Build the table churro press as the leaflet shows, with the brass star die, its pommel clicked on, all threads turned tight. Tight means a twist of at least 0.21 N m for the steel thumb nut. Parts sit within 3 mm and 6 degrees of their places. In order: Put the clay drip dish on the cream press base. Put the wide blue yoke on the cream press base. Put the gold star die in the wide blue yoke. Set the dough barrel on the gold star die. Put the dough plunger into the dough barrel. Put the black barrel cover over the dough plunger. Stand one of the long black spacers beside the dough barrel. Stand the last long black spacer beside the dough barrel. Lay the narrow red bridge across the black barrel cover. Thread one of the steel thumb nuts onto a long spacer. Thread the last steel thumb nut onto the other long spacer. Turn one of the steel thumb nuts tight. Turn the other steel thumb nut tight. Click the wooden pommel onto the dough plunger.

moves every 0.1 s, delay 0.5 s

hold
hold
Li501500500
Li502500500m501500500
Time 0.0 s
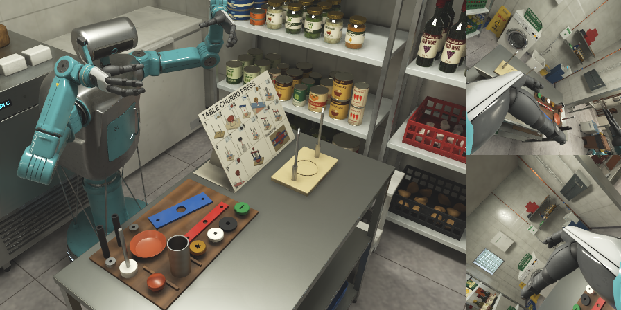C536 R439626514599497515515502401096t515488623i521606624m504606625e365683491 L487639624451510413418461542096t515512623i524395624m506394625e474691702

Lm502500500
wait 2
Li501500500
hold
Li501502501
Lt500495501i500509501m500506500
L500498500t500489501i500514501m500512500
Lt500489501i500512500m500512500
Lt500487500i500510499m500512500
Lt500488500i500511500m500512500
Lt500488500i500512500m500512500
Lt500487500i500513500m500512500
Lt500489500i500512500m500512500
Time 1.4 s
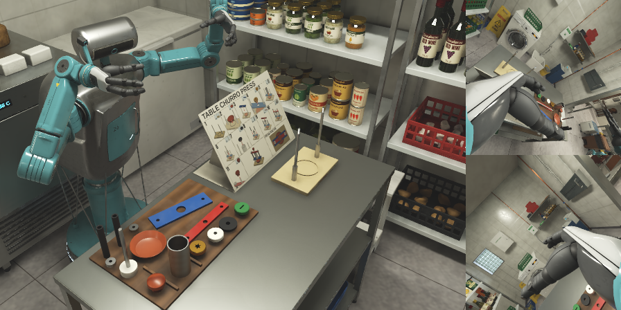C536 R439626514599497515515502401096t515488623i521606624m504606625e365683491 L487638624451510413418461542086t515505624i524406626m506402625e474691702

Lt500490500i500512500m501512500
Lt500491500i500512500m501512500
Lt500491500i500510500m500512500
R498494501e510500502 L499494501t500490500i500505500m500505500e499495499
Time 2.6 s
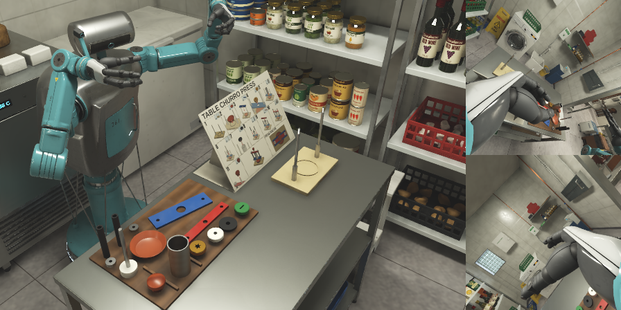C536 R438619514599496515515502401096t515488623i521606624m504606625e373681493 L485631625451510413418462542015t515469624i524440625m507438625e473686701

Lm500498501
L502502499i500497501
hold
hold
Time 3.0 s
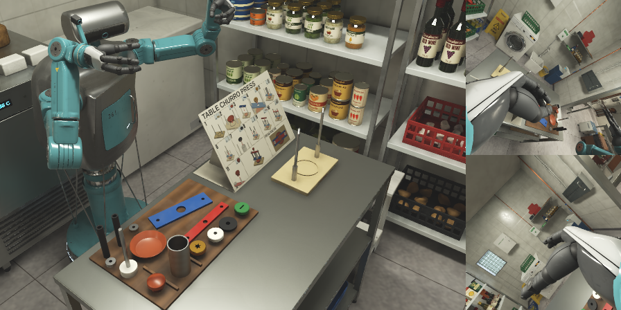C536 R439611514599496515515502401096t515488623i521606624m504606625e383677498 L486623624451510413418462542006t516463623i523442624m506441624e471676700

Lt500501500 B500499500
B499495502
B498490504
B497484506
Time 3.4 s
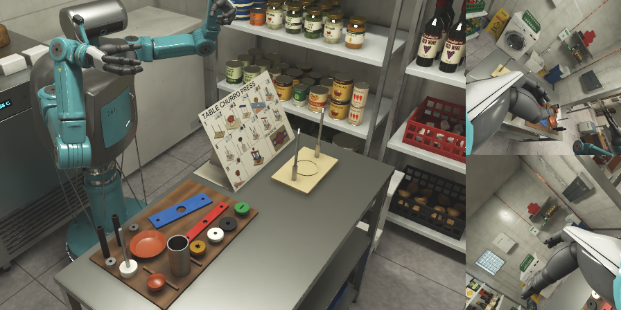C536 R440611514599497515515502401096t515488623i521606624m504606625e387678501 L487623624451510413418461542013t515467624i524439625m506439625e470676700

B496479507
B495474509
B494469512
B493464514
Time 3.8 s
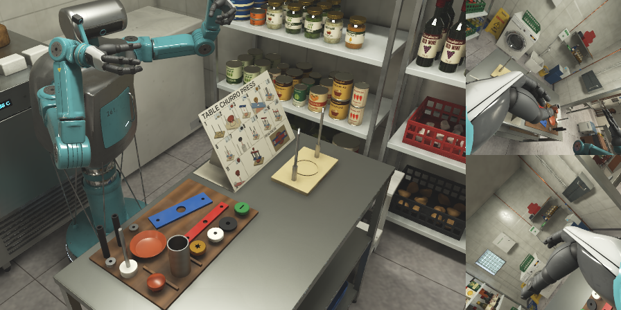C536 R440611513599497515515502401096t515488623i521606624m504606625e387678500 L486623624451510413418461542014t515467624i524438626m506439625e469676699

B492460515
B491456516
B491452517
B491448519
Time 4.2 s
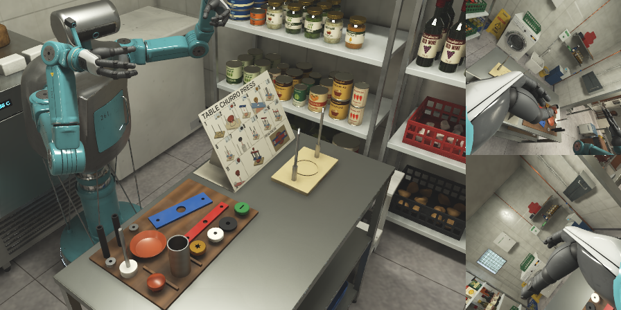C536 R437611508598497517517502402096t515488623i521606624m504606625e385678494 L482623619453510412417461540014t515467624i524438626m506439625e463676694

B490444521
B489441522
B489438523
B488435524
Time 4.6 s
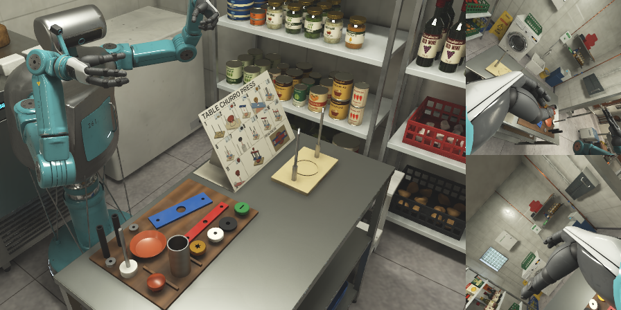C536 R433611495597497522522502403096t515488623i521606624m504606625e382678480 L472623609458510410415461536014t515467624i524438626m506439625e451676684

B488433524
B488432525
B488430526
B487429526
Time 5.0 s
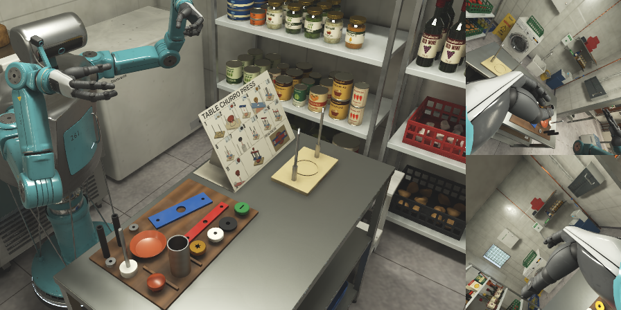C536 R428611479596497529529502404096t515488623i521606624m504606625e379678461 L460623595464510407413461530014t515468624i524438626m506439625e435676669

B487428526
B487428526
L500500500 B487428527
B487429526
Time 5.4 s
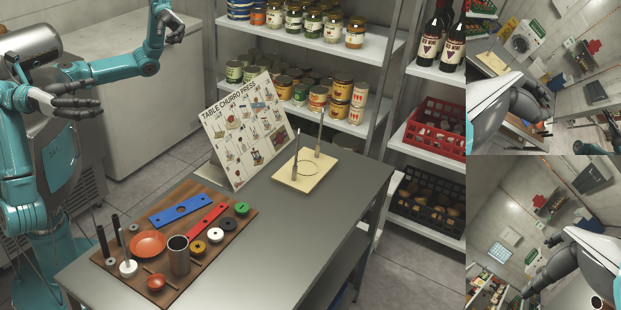C536 R424611459593497536536502407096t515488623i521606624m504606625e376678438 L447623577471510405411461523014t515468624i524438626m506439625e416676649

B488430526
B488431525
B488433525
B488435524
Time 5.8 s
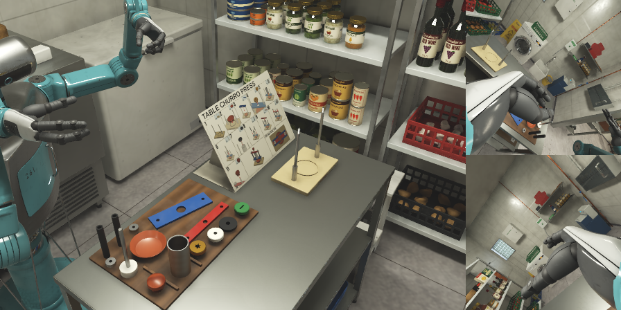C536 R422611437590497543543502410096t515488623i521606624m504606625e375678412 L435623557479510403409461516014t515468624i524438626m506439625e398676627

B489437523
B489440522
B489443521
B490447520
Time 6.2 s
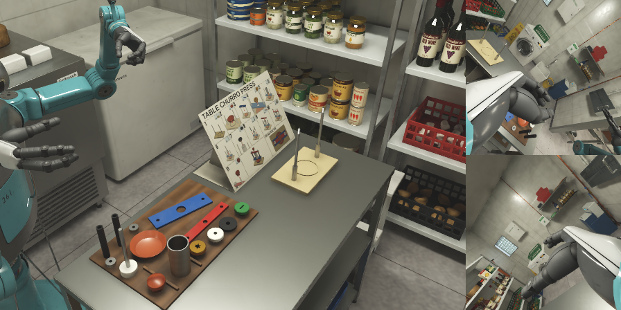C536 R421611416586497550550502414096t515488623i521606624m504606625e377678388 L424623536487510401408461509014t515468624i524438626m506439625e383676603

B491451518
B492455516
B492459515
B493463514
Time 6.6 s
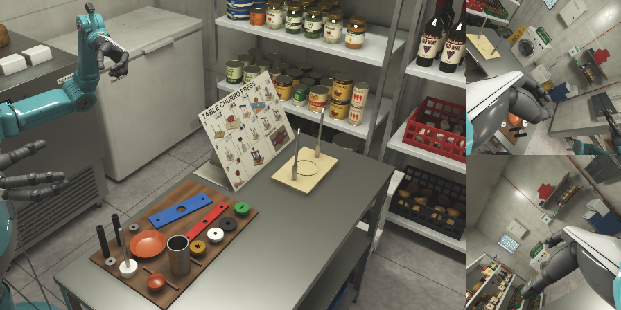C536 R422611398583497556556502418096t515488623i521606624m504606625e380678366 L417623518494510401408461502014t515468624i524438626m506439625e370676581

B494468512
B495473510
B496478508
B496483506
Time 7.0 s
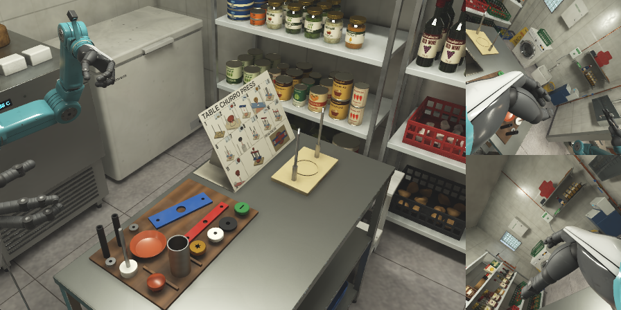C536 R423611383579497561561502421096t515488623i521606624m504606625e383678349 L412623503499510400408461497014t515468624i524438626m506439625e361676563

B497488504
B499494503
hold
hold
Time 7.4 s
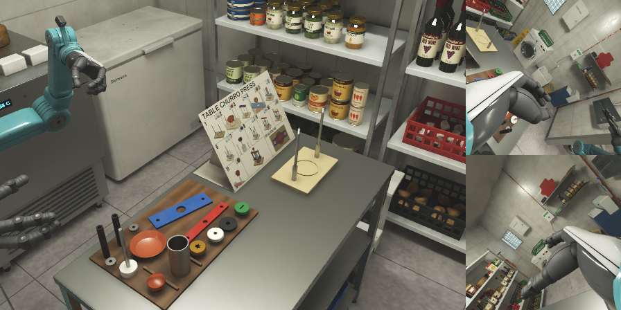C536 R425611374577497564564502423096t515488623i521606624m504606625e386678337 L409623493503510401408461494014t515468624i524438626m506439625e356676551

hold
hold
hold
hold
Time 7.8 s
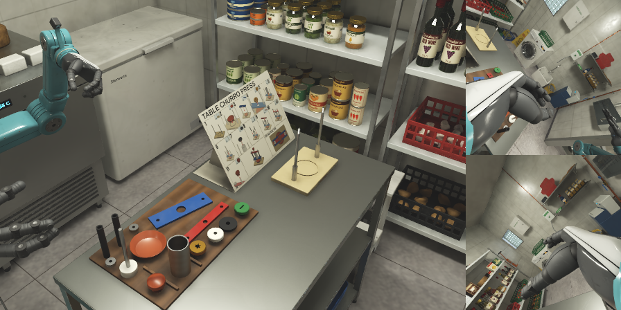C536 R425611371576497565565502424096t515488623i521606624m504606625e387678333 L408623490504510401408461493014t515468624i524438626m506439625e354676546

hold
B501498501
B501495503
B502491505
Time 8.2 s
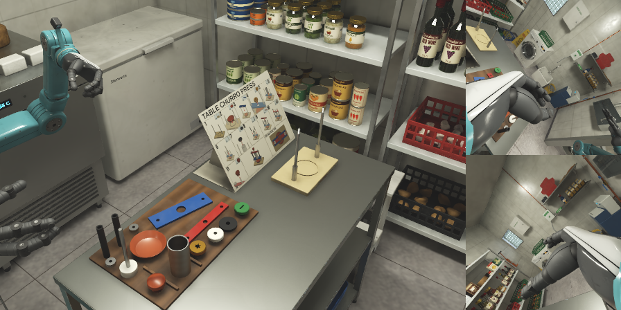C536 R425611372576497565565502424096t515488623i521606624m504606625e387678333 L408623491504510401408461493014t515468624i524438626m506439625e354676546

B504487506
B506483508
B506479511
B507475513
B509471515
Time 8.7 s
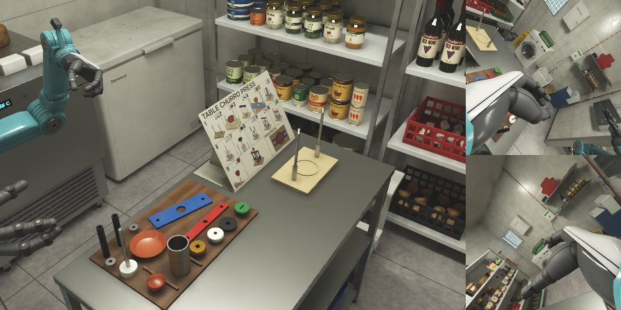C536 R426611372576497565565502424096t515488623i521606624m504606625e388678333 L408623490504510401408461492014t515468624i524438626m506439625e354676545

B510467516
B511464518
B512461520
B513458522
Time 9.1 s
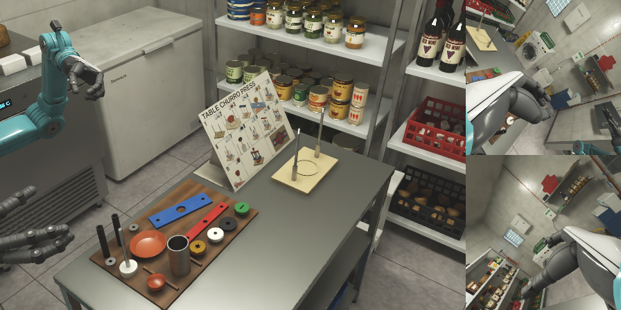C536 R432611368574497567567502426096t515488623i521606624m504606625e394678329 L410623486507510401409461490014t515468624i524438626m506439625e354676540

B513455523
B515452524
B516449526
B517446528
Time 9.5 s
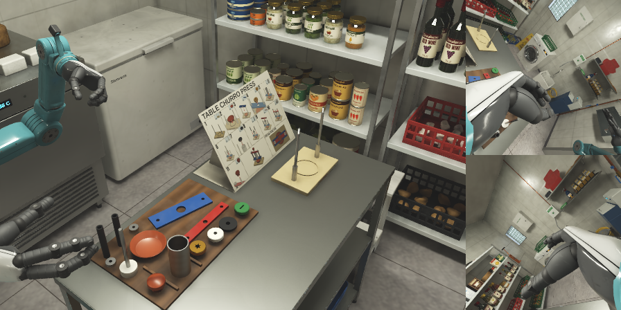C536 R442611361571497571571502430096t515488623i521606624m504606625e406678321 L414623478512510401409461485014t515468624i524438626m506439625e356676530

B517444529
B518441530
B519439531
B520437532
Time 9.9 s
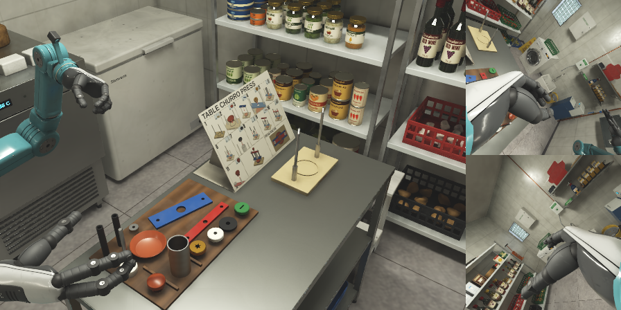C536 R456611354565497576576502435096t515488623i521606624m504606625e423678311 L420623468519510402411461478014t515468624i524438626m506439625e358676517

B521436533
B521434534
B521433534
B522431535
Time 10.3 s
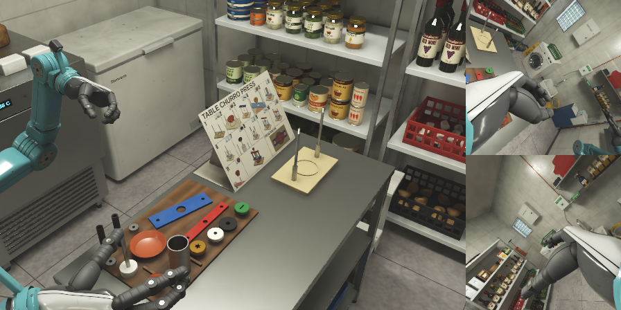C536 R475611346558497581581502442096t515488623i521606624m504606625e445678301 L428623457528510405413461470014t515468624i524438626m506439625e362676499

B523430535
B523430536
B522430536
B522429536
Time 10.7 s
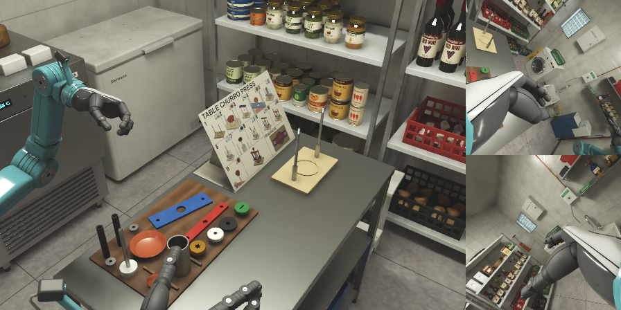C536 R497611339549497587587502451096t515488623i521606624m504606625e471678291 L439623445538510408416461461014t515468624i524438626m506439625e369676480

B523429536
B523429537
B523430536
B522431536
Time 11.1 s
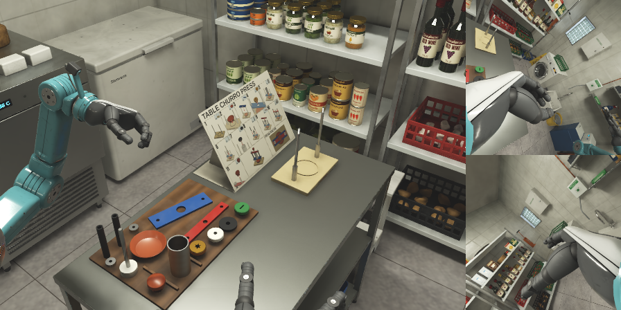C536 R522611334539497592592502461096t515488623i521606624m504606625e501678284 L453623433548510413421461452014t515468624i524438626m506439625e378676461

B522431535
B522432535
B521433534
B521435533
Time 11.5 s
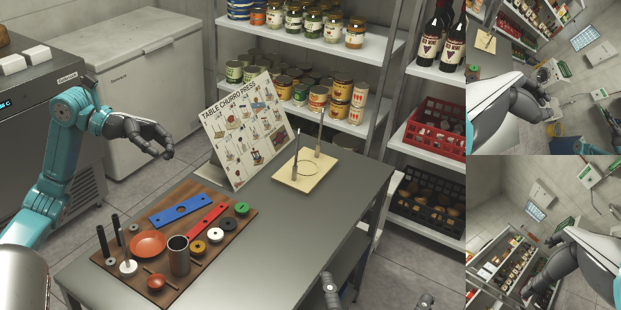C536 R547611332529497596596502471096t515488623i521606624m504606625e532678279 L467623422557510419427461444014t515468624i524438626m506439625e390676442

B520436533
B519438532
B519441530
B518443529
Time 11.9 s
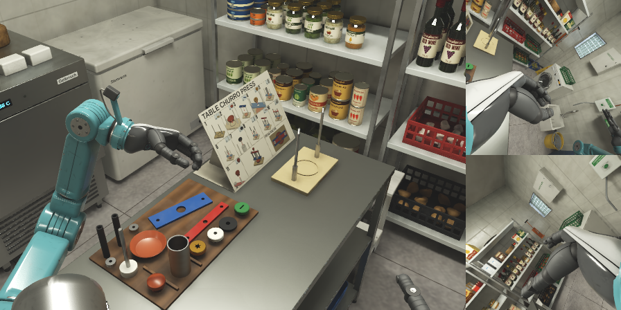C536 R571611333518497598598502482096t515488623i521606624m504606625e562678279 L482623414566510425434461436014t515468624i524438626m506439625e404676425

B517445528
B516447527
B516450525
B515453524
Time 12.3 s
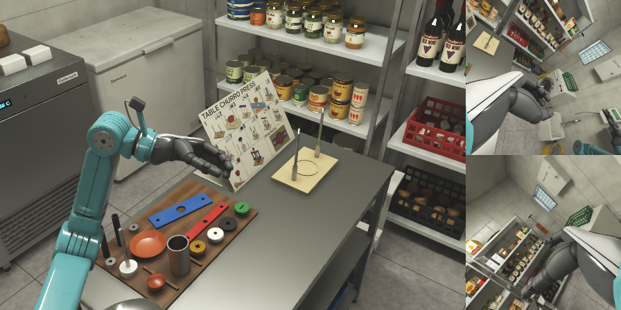C536 R593611336508497600600502492096t515488623i521606624m504606625e590678281 L497623407573510432440461430014t515468624i524438626m506439625e418676410

B513457523
B512460521
B511463519
B510466517
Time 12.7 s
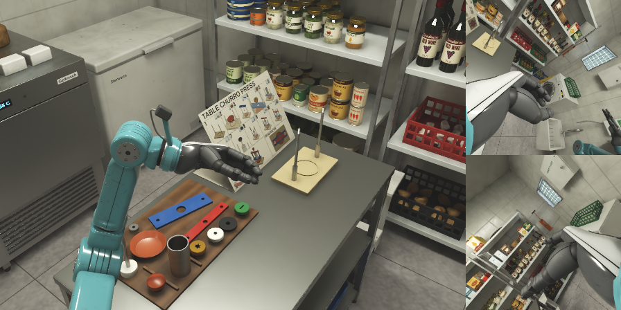C536 R612611340500497600600502500096t515488623i521606624m504606625e614678286 L510623403578510439446461425014t515468624i524438626m506439625e431676399

B509470515
B508474513
B507477512
B506481510
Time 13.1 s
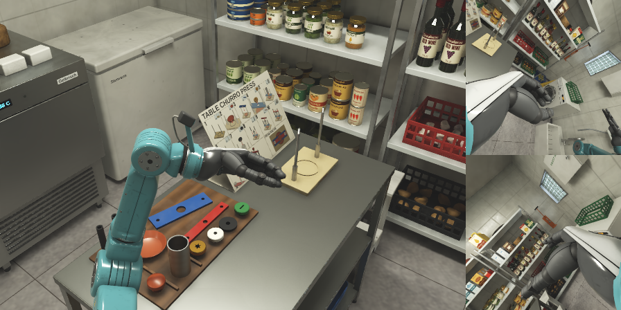C536 R626611344493497600600502507096t515488623i521606624m504606625e633678291 L520623400582510444452461422014t515468624i524438626m506439625e442676391

B504485507
B503489505
B502493504
hold
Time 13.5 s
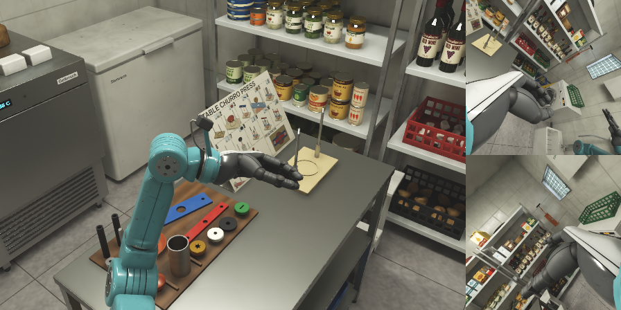C536 R636611348489497599599502512096t515488623i521606624m504606625e646678295 L527623399585510448455461420014t515468624i524438626m506439625e451676386

hold
hold
hold
hold
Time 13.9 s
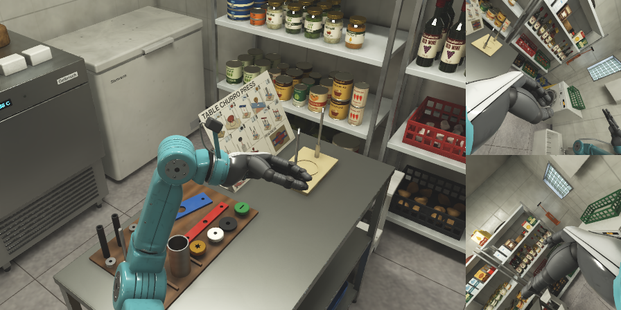C536 R640611350486497599599502514096t515488623i521606624m504606625e652678297 L531623399586510450457461419014t515468624i524438626m506439625e455676383

hold
B503498502
B508494505
B512491508
B517488511
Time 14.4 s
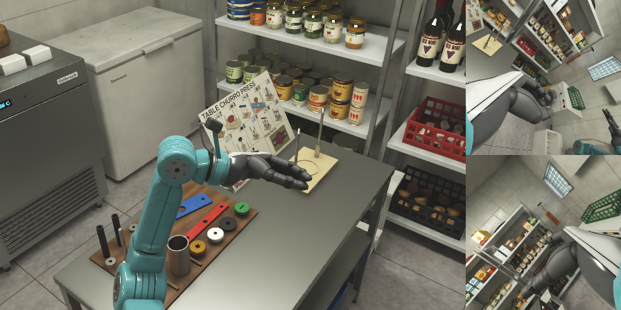C536 R640611350486497599599502514096t515488623i521606624m504606625e653678297 L531623399586510450457461419014t515468624i524438626m506439625e455676383

B521485514
B525482517
B529479519
B533476521
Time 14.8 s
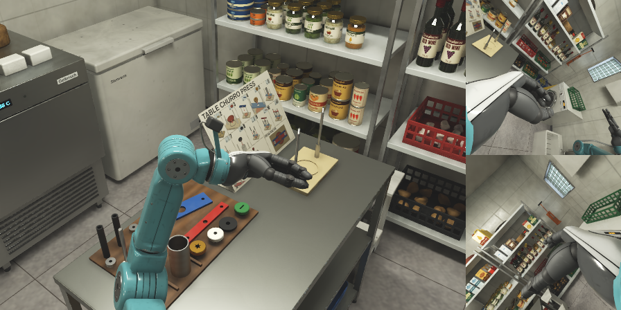C536 R642611353485497599599502515096t515488623i521606624m504606625e654678299 L531623400587510451458461418014t515468624i524438626m506439625e456676384

B536474524
B540472526
B543469528
B546467530
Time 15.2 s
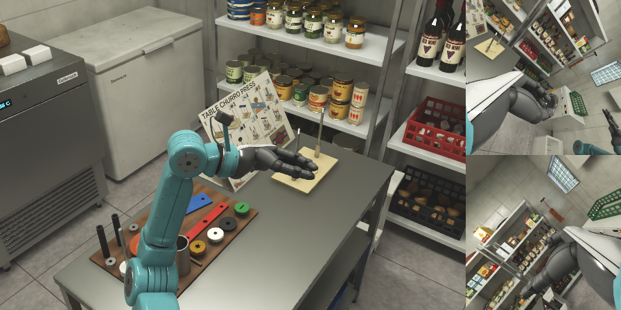C536 R648611365481497598598502519096t515488623i521606624m504606625e662678311 L536623407589510455462461416014t515468624i524438626m506439625e460676387

B549466532
B552464534
B554462536
B555461537
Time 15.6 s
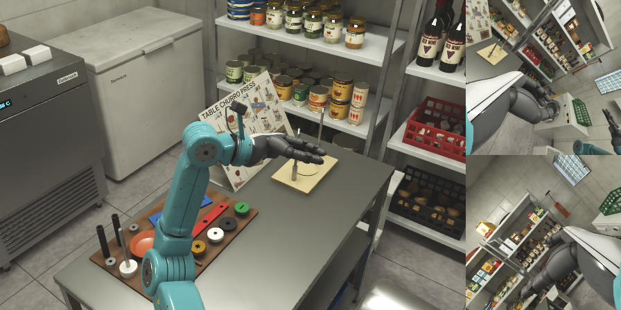C536 R657611385473497596596502527096t515488623i521606624m504606625e674678332 L542623419592510462468461414014t515468624i524438626m506439625e468676393

B557461537
B558460538
B559459538
B560458539
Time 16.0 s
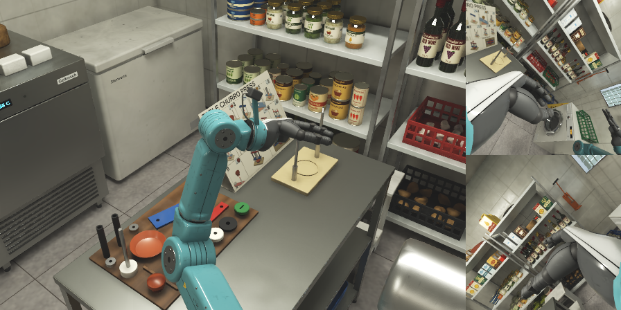C536 R667611414464497593593502536096t515488623i521606624m504606625e689678361 L549623436595510471477461411014t515468624i524438626m506439625e478676402

B560458539
B560458539
B559459539
B559460538
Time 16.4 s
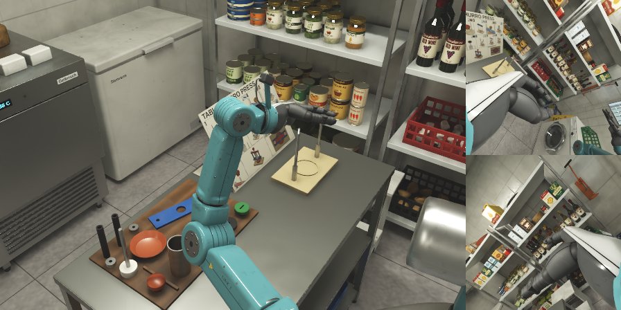C536 R674611447453497588588502547096t515488623i521606624m504606625e702678397 L554623455598510483488461409014t515468624i524438626m506439625e487676413

B557460537
B556461536
B554462536
B552464534
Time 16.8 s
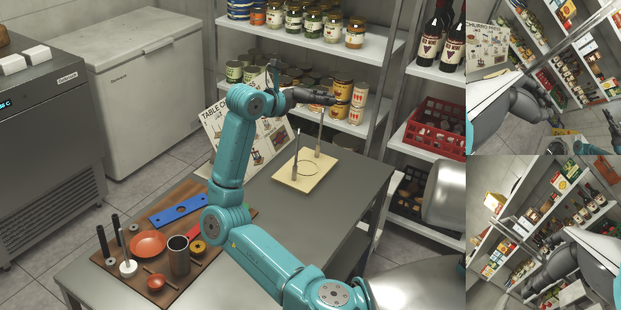C536 R678611483443497582582502557096t515488623i521606624m504606625e712678436 L558623476599510494499461408014t515468624i524438626m506439625e497676426

B549465532
B546467530
B544469529
B541472527
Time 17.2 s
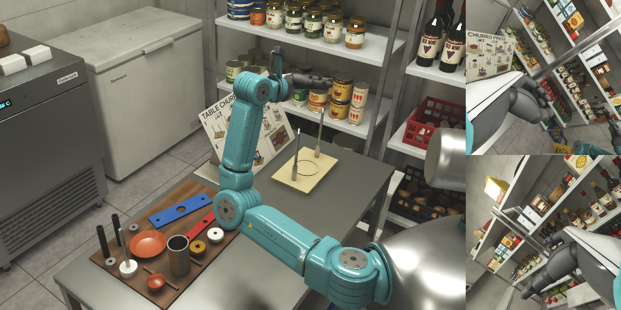C536 R677611517434497575575502566096t515488623i521606624m504606625e716678475 L559623497599510506509461408014t515468624i524438626m506439625e504676440

B537474524
B533476522
B529479520
B525482517
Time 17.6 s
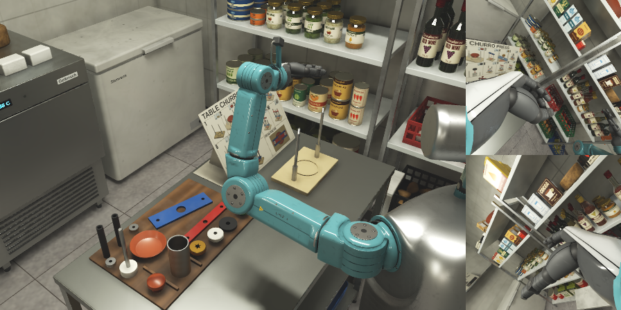C536 R674611545427497568568502573096t515488623i521606624m504606625e716678509 L558623514598510516518461410014t515468624i524438626m506439625e508676452

B521484514
B517487511
B513491508
B508494505
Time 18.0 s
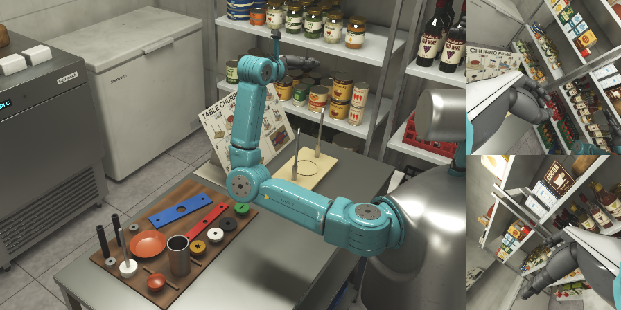C536 R669611567422497563563502578096t515488623i521606624m504606625e714678534 L556623527597510523525461411014t515468624i524438626m506439625e511676462

B504497503
hold
hold
hold
